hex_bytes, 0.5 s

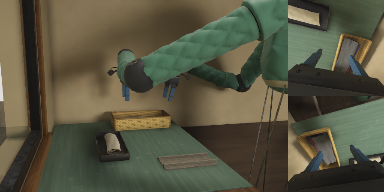R 132 279 1489, -22 98 -3, 23 2 -97, 86. L -95 268 1436, -1 100 3, -23 -3 97, 86. Base. Camera 467, 0 18 98, 100 -1 0

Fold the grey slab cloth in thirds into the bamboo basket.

921AFA7287BE72C7FB1247024AF6C483F7F5801105800800800
